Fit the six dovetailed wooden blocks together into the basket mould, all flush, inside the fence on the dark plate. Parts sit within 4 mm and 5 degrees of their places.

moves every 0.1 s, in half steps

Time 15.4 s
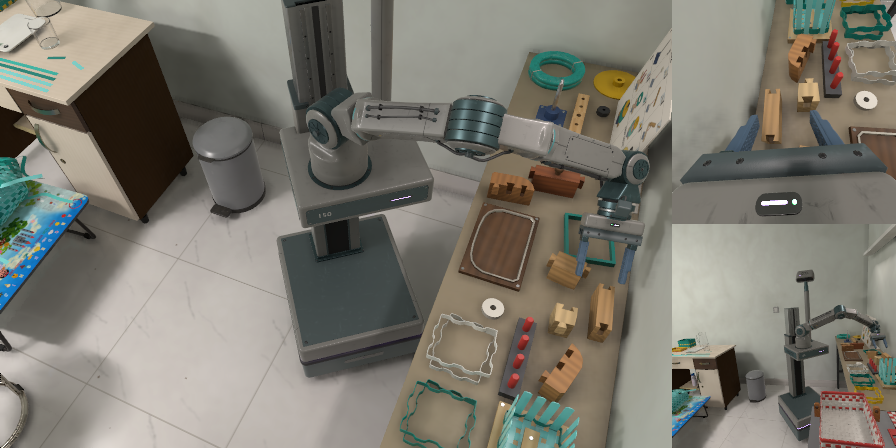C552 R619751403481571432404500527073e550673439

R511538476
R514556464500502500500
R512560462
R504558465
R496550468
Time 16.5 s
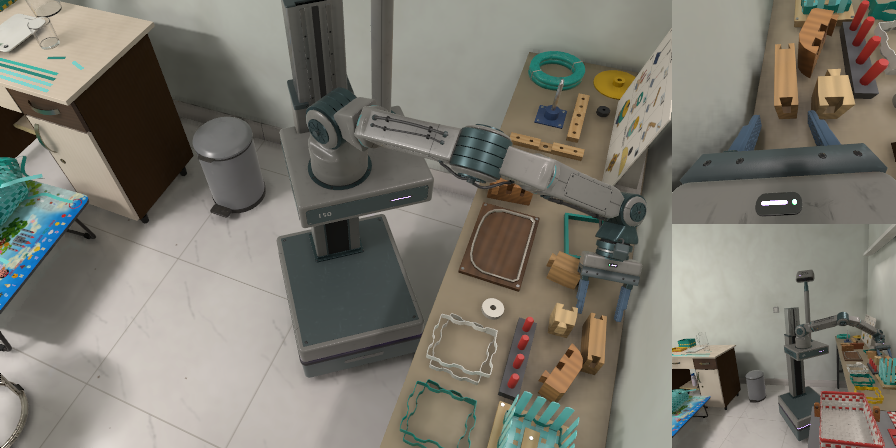C552 R620769391480571432404500528067e553687436

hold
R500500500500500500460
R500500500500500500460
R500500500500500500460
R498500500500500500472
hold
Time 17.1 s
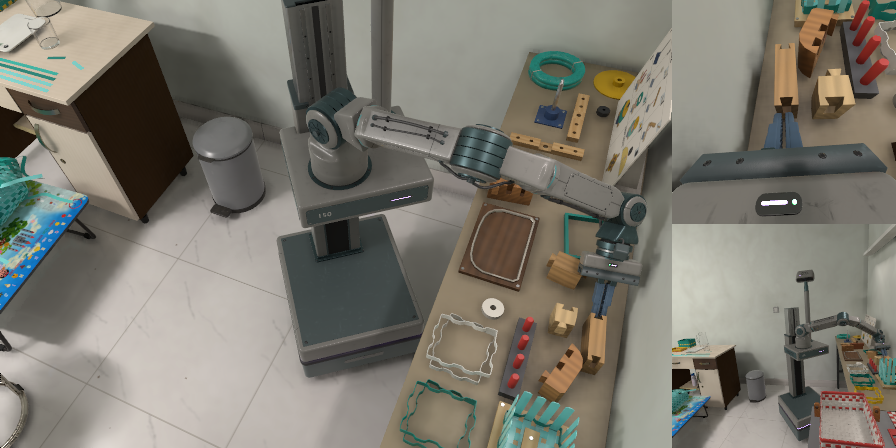C552 R620769391480571432404500528004e554687436

hold
hold
hold
R500474498500502500540
R498450496500502500540
R490440487500504500540
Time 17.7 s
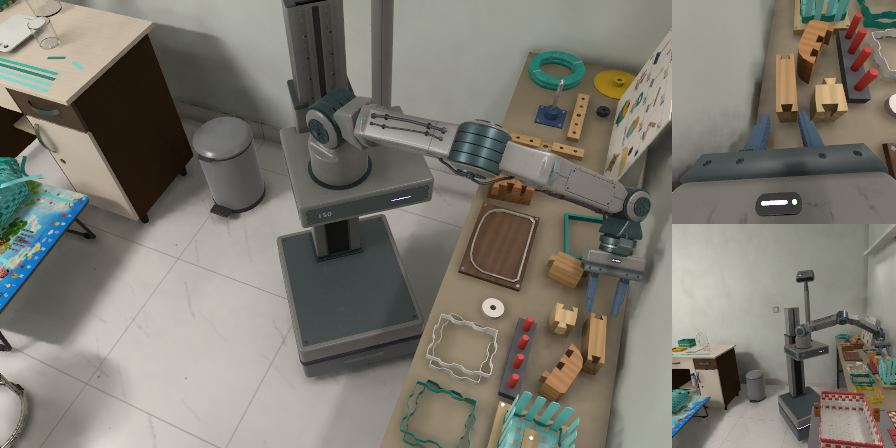C552 R620764391480571432404500529040e553685436

R483452476500504500514
R480468466500504500500
R480480466500504500500
R482488470
R487494477
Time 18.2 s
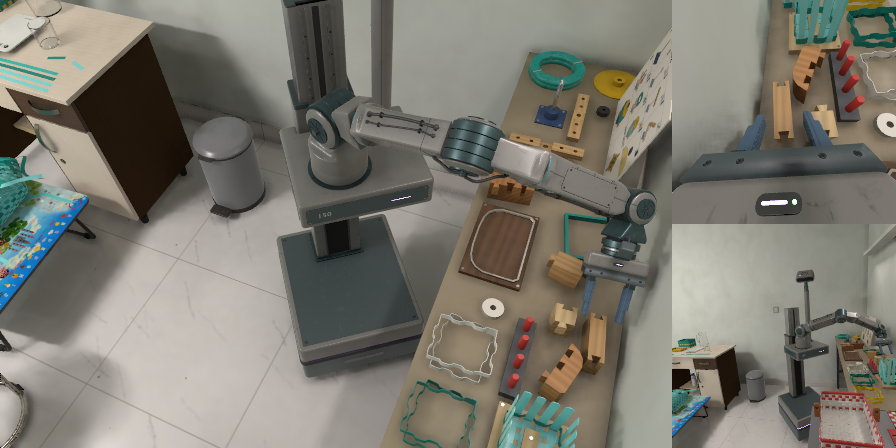C552 R616756383478571433405500532054e548680433

R493496489
hold
hold
hold
hold
R494520487500502500494
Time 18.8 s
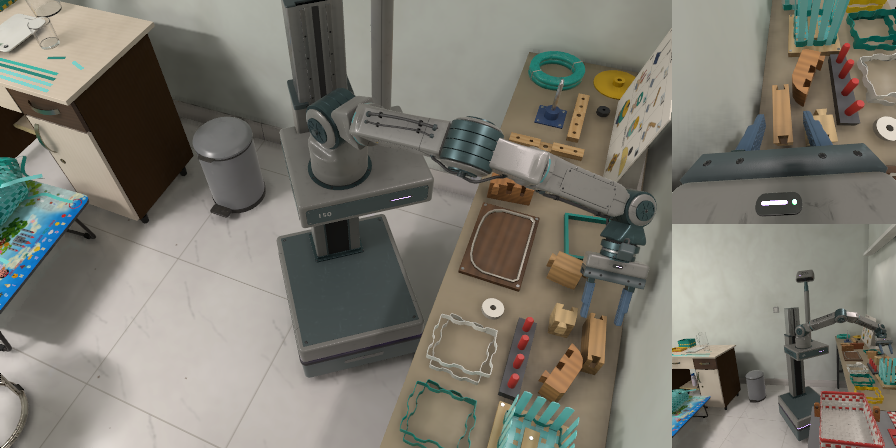C552 R615756382478571433405500532050e548680433

R491540473
R488552463
R490548465
R491540473
R493532479
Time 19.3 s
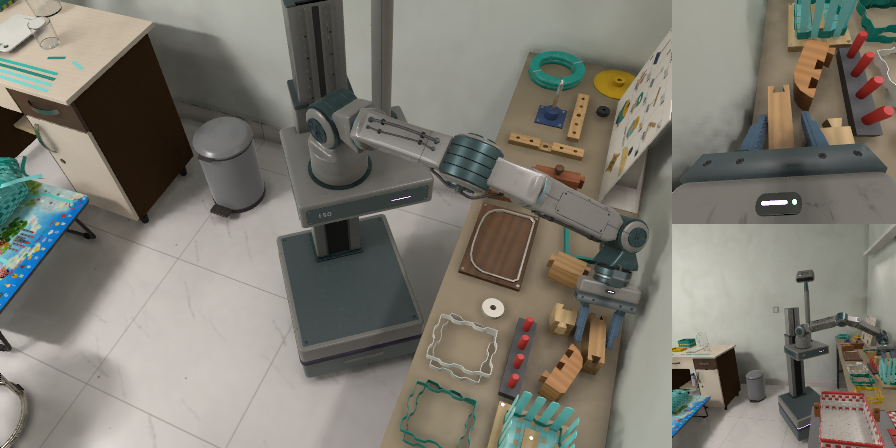C552 R612768374477571433405500533048e548687430

R497516488
R498506496
hold
hold
R500500500500500500460
R500498500500500500460
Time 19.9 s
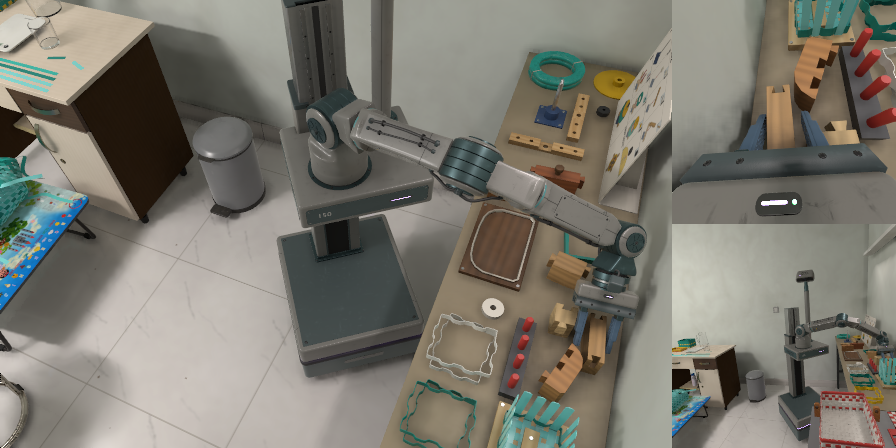C552 R612769373477571433405500533037e548689429

R498500500500500500463
hold
hold
R500500500
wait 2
R500476500
